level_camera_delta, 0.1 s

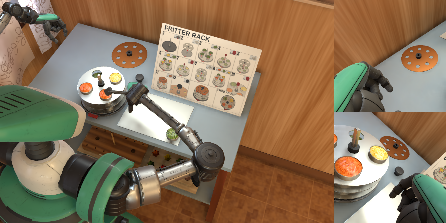R -157 1100 800, -17 99 0, 0 0 100, 41, tips 15 8 124, 15 85 126, 7 43 74, -10 40 66, -21 38 59. L -469 1009 1080, 28 94 -20, -58 0 -81, 21, tips 14 -21 124, 15 -72 125, 6 -43 74, -10 -40 66, -22 -39 60. Base. Camera 1213, -1 83 56, 100 1 0

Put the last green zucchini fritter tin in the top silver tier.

R546512478500495500501t500499500i500500500m500500500r500500499l500500500 L500500500500500500501t500500500i500500500m500500499r500501499l500500500 B500500500
